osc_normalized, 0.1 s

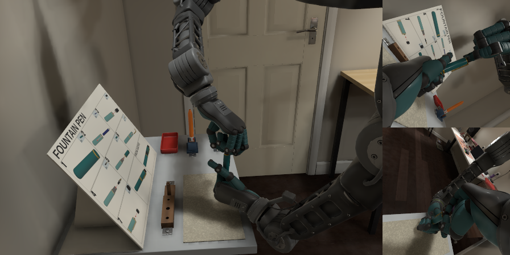R 228 -6 160, 8 5 -100, -81 59 -4, 1, tips 17 34 106, 18 57 108, 7 43 68, -10 40 60. L 230 -63 100, 10 -95 31, -98 -14 -11, 0, tips 65 -96 79, 23 -46 56, 5 -44 52, -12 -42 47. Base. Camera 309 643 559, 0 -90 -44, -100 3 -6

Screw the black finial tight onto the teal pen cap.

[0.005, -0.005, -0.002, 0.020, 0.007, -0.288, 1.00, 0.000, 0.000, 0.000, 0.000, 0.000, 0.000, 0.000, 0.000, -0.009, 0.000, 0.004, -0.006, 0.000, 0.000, 0.000, 0.000, 0.000, 0.000, 1.00, 0.000, 0.000, 0.000, 0.000, 0.000, 0.000, 0.000, 0.000, 0.000, 0.000, 0.000, 0.000, 0.000, 0.000, 0.000]
